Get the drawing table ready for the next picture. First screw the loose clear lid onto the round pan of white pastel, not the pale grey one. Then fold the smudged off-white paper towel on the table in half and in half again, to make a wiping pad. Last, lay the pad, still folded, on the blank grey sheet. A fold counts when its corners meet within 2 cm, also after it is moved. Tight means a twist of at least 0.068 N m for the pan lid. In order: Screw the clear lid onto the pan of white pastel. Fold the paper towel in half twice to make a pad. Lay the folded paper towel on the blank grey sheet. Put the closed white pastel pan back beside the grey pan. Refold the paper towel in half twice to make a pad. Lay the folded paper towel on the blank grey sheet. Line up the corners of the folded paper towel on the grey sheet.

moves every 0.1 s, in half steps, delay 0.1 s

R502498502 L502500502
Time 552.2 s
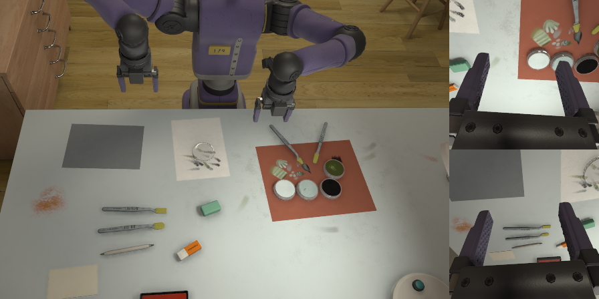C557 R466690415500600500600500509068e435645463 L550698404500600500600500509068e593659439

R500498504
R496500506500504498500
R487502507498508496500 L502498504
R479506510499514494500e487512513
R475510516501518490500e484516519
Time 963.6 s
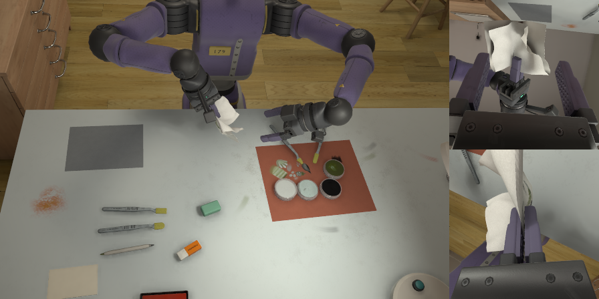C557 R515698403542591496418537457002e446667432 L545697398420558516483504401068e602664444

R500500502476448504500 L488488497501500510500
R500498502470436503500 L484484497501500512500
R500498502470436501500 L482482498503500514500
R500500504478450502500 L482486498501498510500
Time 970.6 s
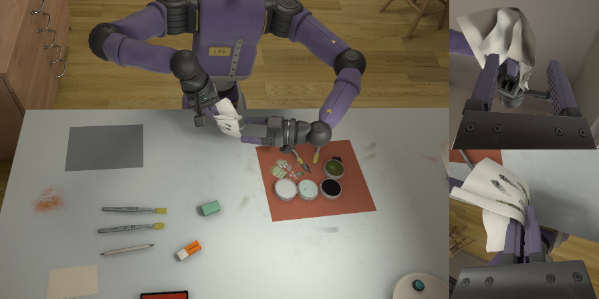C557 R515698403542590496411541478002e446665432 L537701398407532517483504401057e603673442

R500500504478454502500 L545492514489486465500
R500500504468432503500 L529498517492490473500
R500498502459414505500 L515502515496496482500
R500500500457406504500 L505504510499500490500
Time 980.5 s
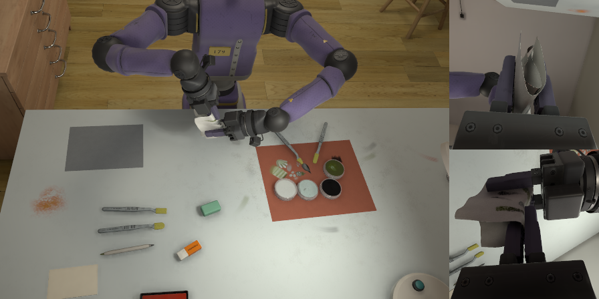C557 R514698403542591496590458492002e448673430 L509712403410543508491500400018e593674434

hold
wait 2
L504508504500500500495
L508514503
L506508503500500502495
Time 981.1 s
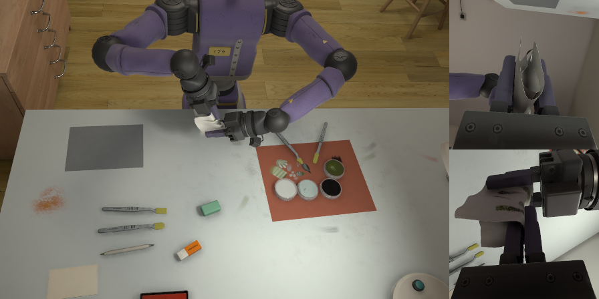C557 R514698403542591496590458492002e448673430 L510714403410543508491500400013e593675435

hold
hold
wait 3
L504500502500500500513
L506502503500500500533
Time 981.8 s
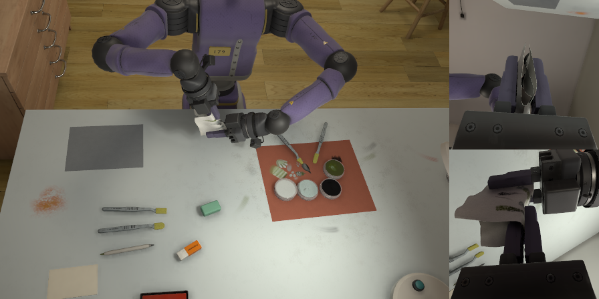C557 R514698403542591496590458492002e448673430 L510714403410542508491500400013e593676435

L510502503
L514500501500500498540
L524498500499500494535
L530496501499500490500
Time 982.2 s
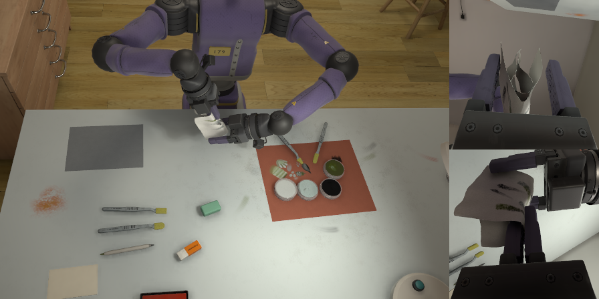C557 R514698403542591496590458492002e448673430 L514715403410544508491500400061e595675436

L520496502499500492500
hold
hold
hold
R490504503504506500500 L508496503
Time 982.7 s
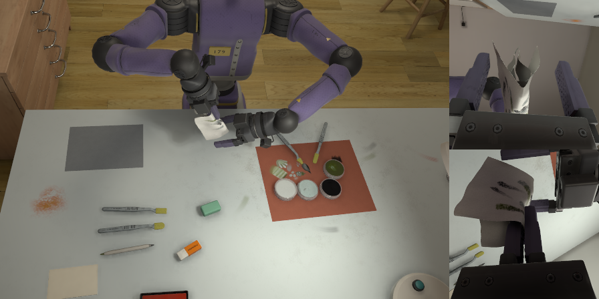C557 R514698403542591496590458492002e448673430 L516714403412547508491500400068e596673437

R475510506506514501500 L516492501500500498500
R455518506508524499500e489506509 L526486500499500492500e503478506
R441522507512534499500e457512534 L532482501499500488500e503468508
R435520506512542499500 L532484501498500482500
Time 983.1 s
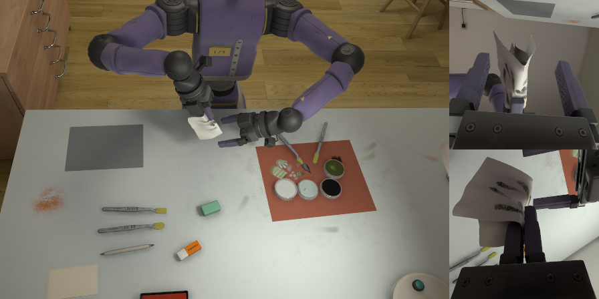C557 R507701404542591495588458477002e440675435 L521712402414551508491500400068e598668439

R437516505510550499500 L530486501498500474500
R442512503508554499500 L528488500497500470500
R444508501506556499500 L524490500497500468500
R444506501504556496500 L522490500497500466500
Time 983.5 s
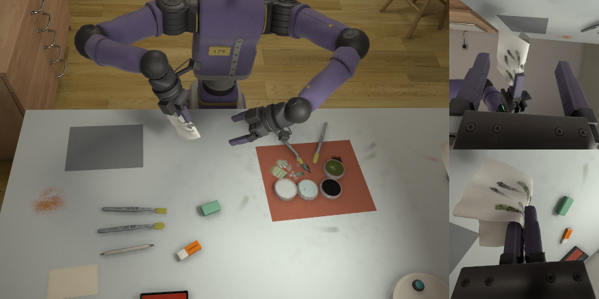C557 R493705404540591486571460443002e431677446 L527710402426567506491500400068e595658441

R444506501504556494500 L522490500497500468500e480472500
R446506501503556490500 L518492502498500478500e490490499
R446506501503556488500 L512494501499500486500e490494497
R446506503503554488500 L506496503e492498495
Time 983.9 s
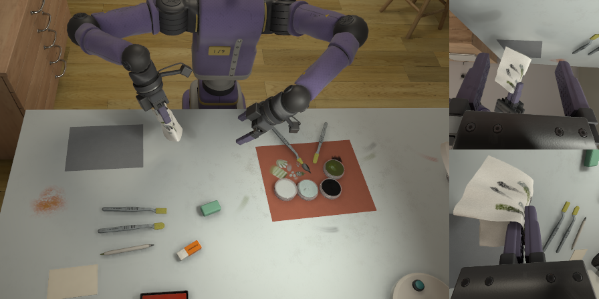C557 R480706404536589472537458417002e425678458 L531708402441581505491500400068e593653442

R446506503503554486500 Le496504496
R446506501501554484500
R446504501502554482500
R446504501500554480500
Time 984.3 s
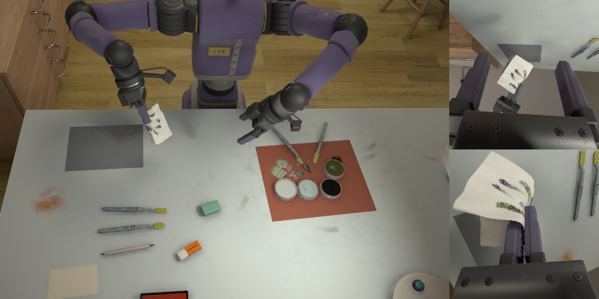C557 R468708404532585459495458409002e422678471 L532708402443582505491500400068e593653442

R446506501500552478500
R446506503500552476500
R446504503498552476500
R446504501498550474500e501506536
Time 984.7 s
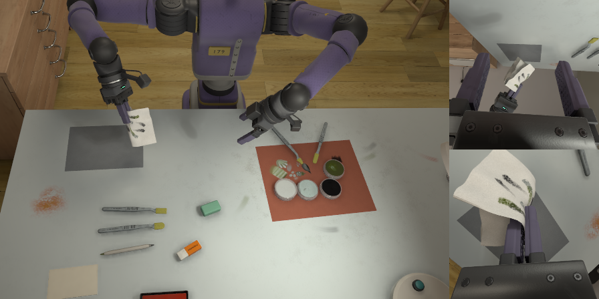C557 R455710404528580447452464420002e421678483 L531708402443582505491500400068e593653442

R446504501496548472500
R446504501497546470500
R446504503497546468500
R446504503495544467500
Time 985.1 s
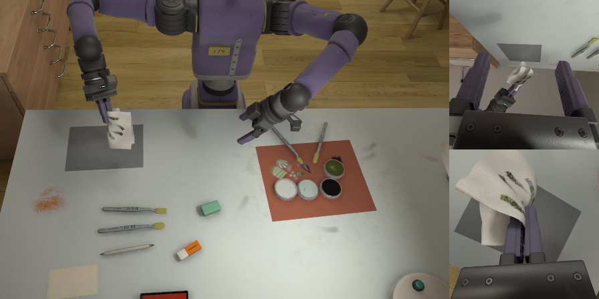C557 R442711404524573436420478445002e423679491 L531708402443582505491500400068e593653442

R448506504493542467500
R457514504491532469500
R471522506484522475500
R483532507479512484500
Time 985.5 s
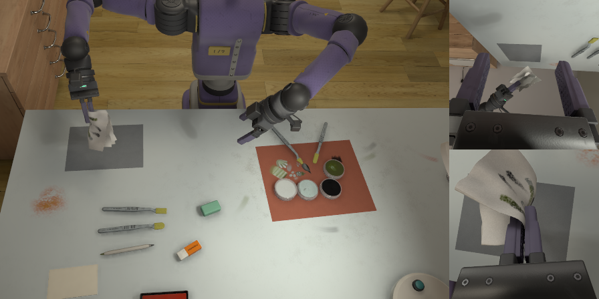C557 R432714404522562425405497470002e424680497 L531708402443582505491500400068e593653442

R493538509475504490500e508542519 Le496502496
R497540512473502492500e513558517
R499538510476502494500e517566515
R501528508482500496500e517558510
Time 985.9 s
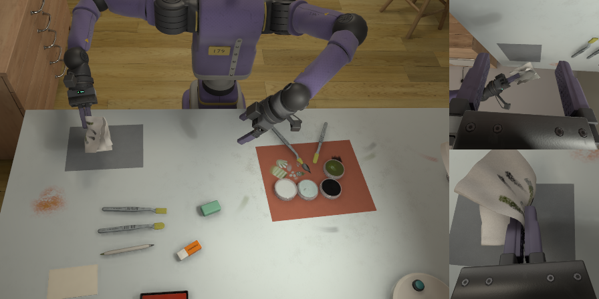C557 R430723406523544413403500475002e427692502 L531708402443582505491500400068e593653442

R501516506488498499500e512538503
R502508504e504518498
hold
hold
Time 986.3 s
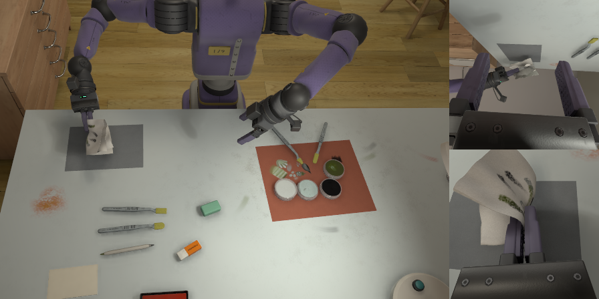C557 R430726406524537410403499474002e429698503 L532708402443582505491500400068e593653442

hold
hold
hold
R502500502498500498500
R502502500
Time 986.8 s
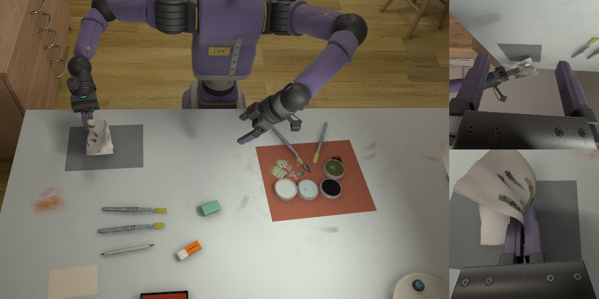C557 R430726406524537410403500474002e430698503 L531708402443582505491500400068e593653442

R502506500494502499500
R502510500492502499500
R502512500492500497500
R502514498492500497500
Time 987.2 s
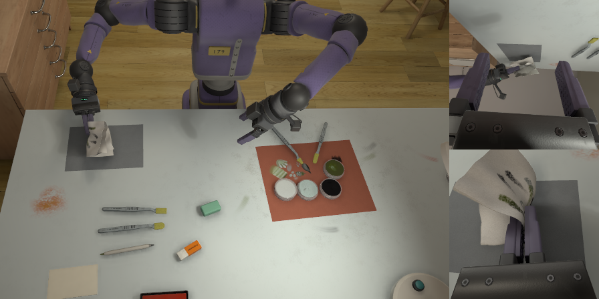C557 R430729406524532408403500474002e432704503 L531708402443582505491500400068e593653442

R502514498492500497500
R502512498492500497500
R502506500494500499500
R502504500496500500512
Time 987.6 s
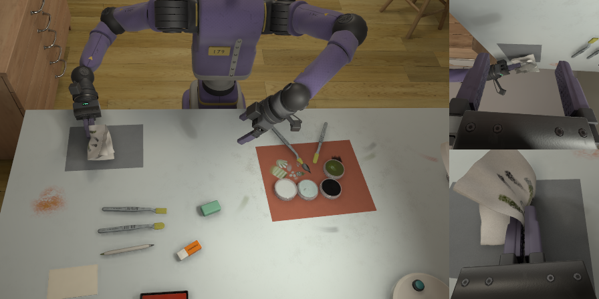C557 R430732405525527407403500474002e435710503 L531708402443582505491500400068e593653442

R502504502500500500500
R502502502506500501526
R502504502508500503500
R502506502510500503513
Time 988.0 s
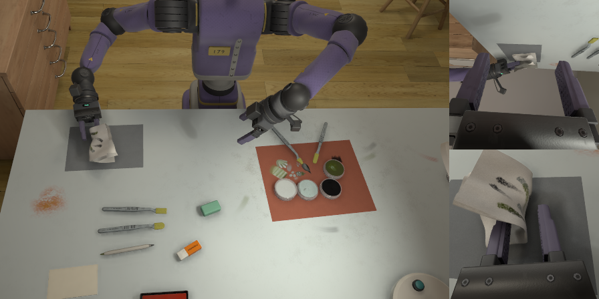C557 R430733405525530408403500474028e434708502 L531708402443582505491500400068e593653442

R502506504512500503500
R502506504514500503510
R500508504514500505500
R500506504512500505500
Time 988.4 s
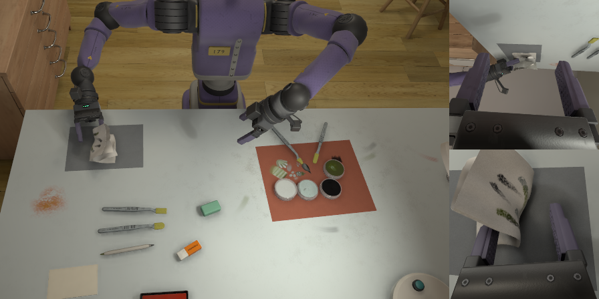C557 R430735405524539411403500474050e430702501 L531708402443582505491500400068e593653442

R502502504
R504500502502500500500
R502498502
hold
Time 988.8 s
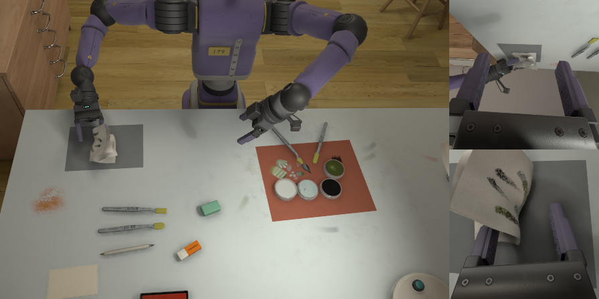C557 R430736405523542412403500474050e429699500 L531708402443582505491500400068e593653442

R502498502500500500497
R499498508
R499498514
R496496522
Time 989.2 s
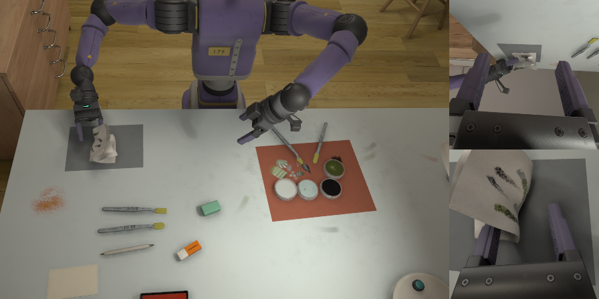C557 R430736407523542412403500474047e429700502 L531708402443582505491500400068e593653442

R493496530
R493496534502500500500
R491492531506502503493
R490482525518504504500
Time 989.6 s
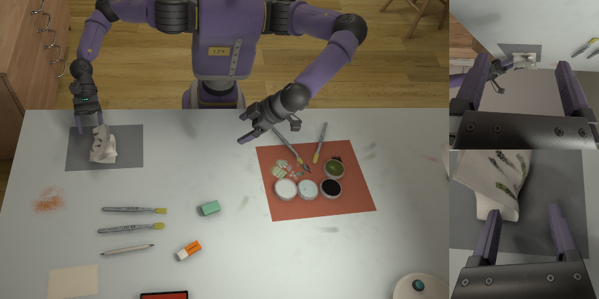C557 R428735413522544413403500475047e431698507 L531708402443582505491500400068e593653442

R490474521528506504482
R493468513536506507500e474398476 Le496500496
R495466508539508509492e479402466
R500474500541508510500e482424450
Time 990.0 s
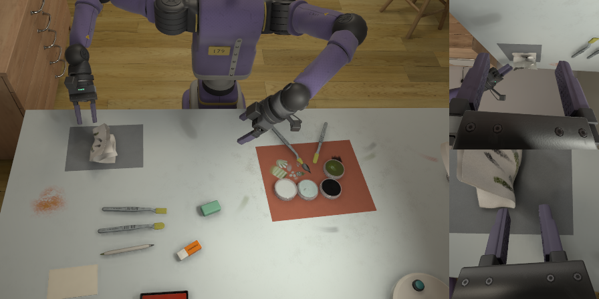C557 R426728416515567427402501480021e426677504 L531708402443582505491500400068e593653442

R503480492543508508494e483456442
R504488482544508506500
R506494474544506506495
R508496473544506506500
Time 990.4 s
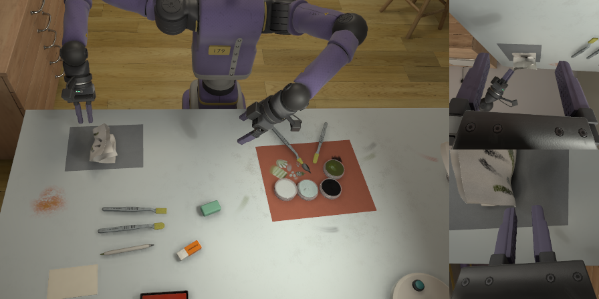C557 R426726412509588454401502485010e423672490 L531708402443582505491500400068e593653442

R510494473544506506497
R510494473543506508500
R510496473542504508495
R512500479536504505500
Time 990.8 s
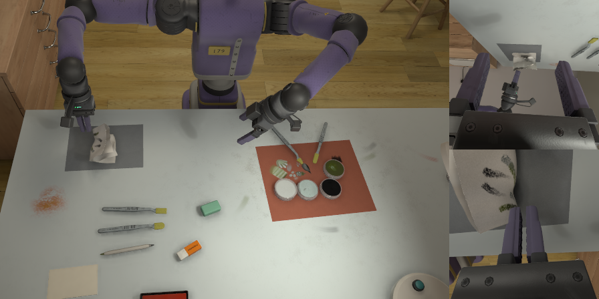C557 R428725405503599485401501490000e422679469 L531708401443582505491500400068e593652442

R513504485530504505500
R515510493518502506500
R516514499506500503500
R516516503
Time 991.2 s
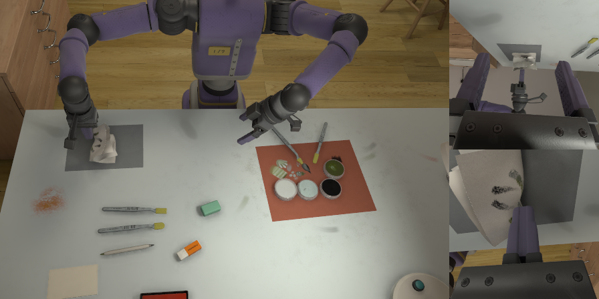C557 R431728403500600500400500491000e425683459 L532708401443582505491500400068e593652442

R516518503500500500500
R514518503
R514516503
R512514503
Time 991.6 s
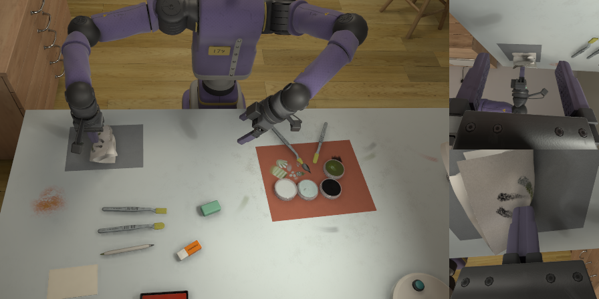C557 R434732403500600500400500492000e425684459 L531708401443582505491500400068e593652442

R510514503
R506510504
R504504502
R502500502
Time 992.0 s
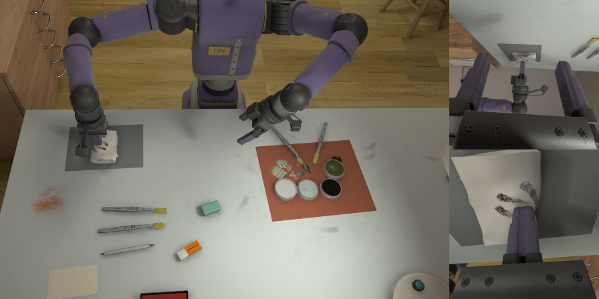C557 R435735403500600500400500492000e425684459 L531708402443582505491500400068e593652442

hold
hold
R500500502500496500500
R500500504500492500500
R500502504500488500500
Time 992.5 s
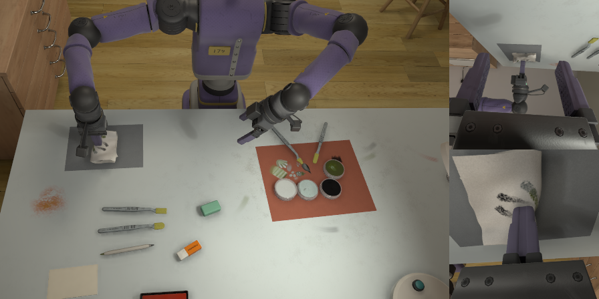C557 R435735403500600500401500488000e425684459 L531708402443582505491500400068e593652442

R498502504500484500500
R496504506500480500500
R496504506500482502500
R498502504500486502500
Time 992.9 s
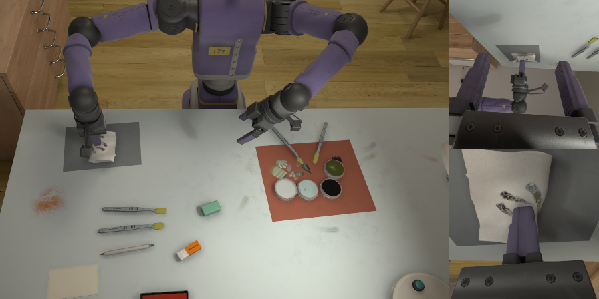C557 R434736403500600500403500475000e425685459 L531708402443582505491500400068e593652442

R500500502498490500500
R500500502
hold
hold
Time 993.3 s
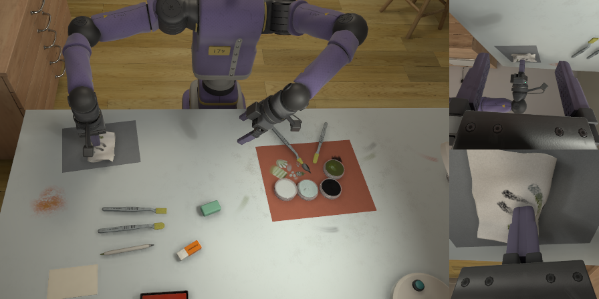C557 R433736403500600500404500471000e425684460 L531708402443582505491500400068e593652442

hold
hold
hold
R504498502
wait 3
R502496502500504500500
R504496502500508500500
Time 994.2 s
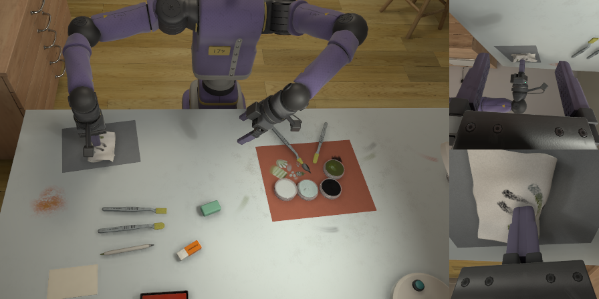C557 R434736403500600500404500471000e425684460 L531708402443582505491500400068e593652442

R506496501500516500500
R506494501500522500500
R504492500500520500500
R502488500500518500500
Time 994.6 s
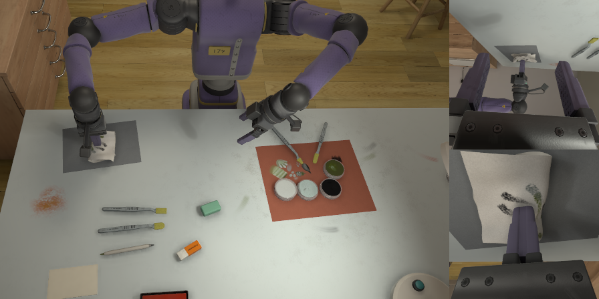C557 R434735403500600500401500484000e425685459 L531708402443582505491500400068e593652442

R500484502500512500500
R496482504
R494478505500502500500
R493476507
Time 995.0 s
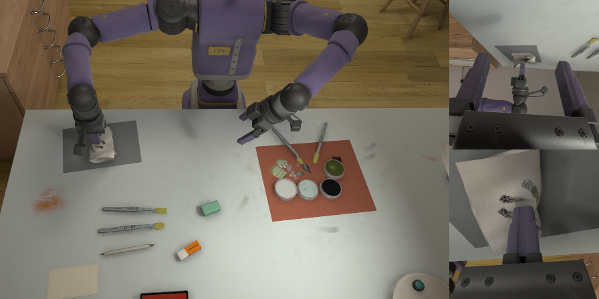C557 R433732403500600500400500491000e425684459 L531708402443582505491500400068e593652442

R493476509
R491476513
R489474515
R491476513
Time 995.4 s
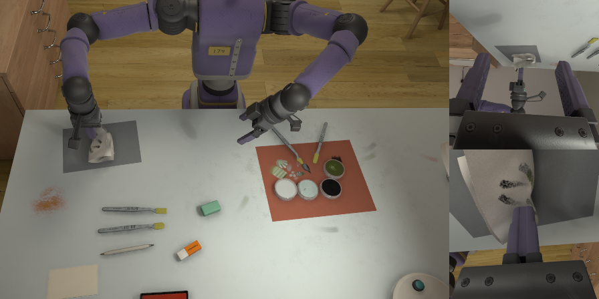C557 R431727405500600500400500492000e424682462 L531708402443582505491500400068e593652442

R495482512
R497488508
R499494506
hold
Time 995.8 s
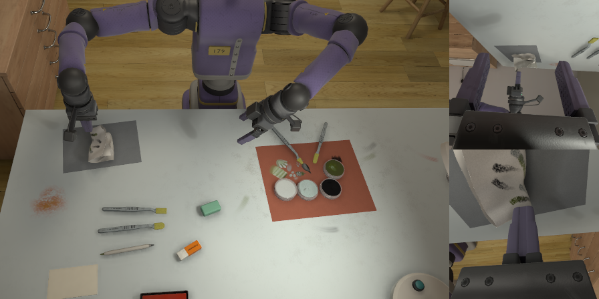C557 R430724407500600500400500492000e423681463 L531708402443582505491500400068e593652442

hold
R502498502500454502500
R502498502500408502500
R502498502500394500500
